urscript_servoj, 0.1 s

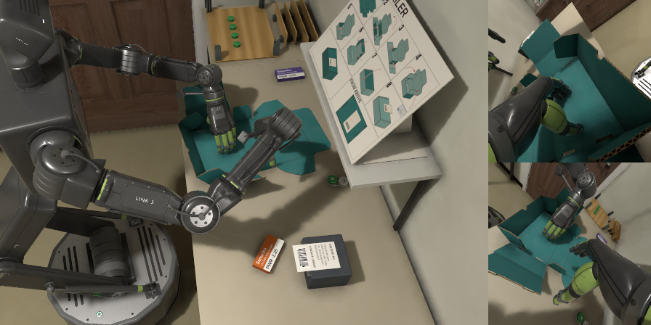R joints 64 26 -40 71 80 -95 -57, 555 -148 165, 5 -6 -100, 1 100 -6, 96, tips 15 -12 123, 21 104 125, 4 106 125, -12 107 121, -28 104 102. L joints 45 24 -51 85 74 -73 -48, 469 39 17, 1 0 -100, -2 100 0, 70, tips 16 -3 124, 21 -88 125, 4 -88 125, -13 -90 122, -28 -91 109. Torso joints 397. Base. Camera 204 -891 1184, 22 56 -80, 94 -33 2
servoj([1.1113, 0.4458, -0.6914, 1.2339, 1.4027, -1.6527, -1.0005]) # right
rq_move(0) # right
set_thumb([0.015, -0.012, 0.123]) # right
set_index([0.021, 0.104, 0.125]) # right
set_middle([0.004, 0.106, 0.125]) # right
set_ring([-0.012, 0.107, 0.121]) # right
set_little([-0.028, 0.104, 0.102]) # right
servoj([0.7880, 0.4151, -0.8899, 1.4855, 1.2996, -1.2816, -0.8296]) # left
rq_move(69) # left
set_thumb([0.016, -0.003, 0.124]) # left
set_index([0.021, -0.088, 0.125]) # left
set_middle([0.004, -0.088, 0.125]) # left
set_ring([-0.013, -0.090, 0.122]) # left
set_little([-0.028, -0.091, 0.109]) # left
set_torso([0.397])
set_base([0.000, 0.000, 0.0000])

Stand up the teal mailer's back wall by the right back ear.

servoj([1.1202, 0.3758, -0.7266, 1.1271, 1.3513, -1.5940, -1.0545]) # right
set_index([0.021, 0.106, 0.125]) # right
set_middle([0.004, 0.107, 0.125]) # right
set_ring([-0.013, 0.107, 0.122]) # right
set_little([-0.029, 0.105, 0.102]) # right
servoj([0.7699, 0.4125, -0.9002, 1.4606, 1.2887, -1.2666, -0.8505]) # left
rq_move(72) # left
set_thumb([0.015, -0.005, 0.125]) # left
set_index([0.021, -0.089, 0.125]) # left
set_middle([0.004, -0.089, 0.126]) # left
set_little([-0.028, -0.092, 0.108]) # left
set_base([0.000, 0.000, 0.0001])
